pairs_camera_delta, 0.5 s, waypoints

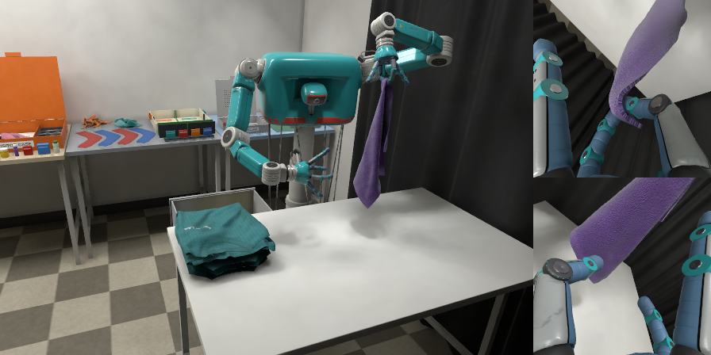R 226 -19 1473, 98 -2 20, 19 38 -90, 56, tips 0 -35 123, 90 0 114, 0 35 123, -96 0 108. L 436 -342 1411, 6 100 -7, -35 8 93, 1, tips 0 7 121, 83 0 119, 0 -7 121, -85 0 117. Base. Camera 1615, 3 -92 -39

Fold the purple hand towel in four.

R: grip=+1 thumb thumb_x=+0 thumb_y=+0 thumb_z=+0 index index_x=+3 index_y=+0 index_z=-3 middle middle_x=+0 middle_y=+0 middle_z=+0 ring ring_x=+0 ring_y=+0 ring_z=+0 | L: position x=+0 y=+0 z=+0 grip=-1 thumb thumb_x=+0 thumb_y=-18 thumb_z=-13 index index_x=+2 index_y=+0 index_z=-2 middle middle_x=+0 middle_y=+27 middle_z=-22 ring ring_x=-1 ring_y=+0 ring_z=+0 | base forward=+0 left=+0 turn_left=+0.0
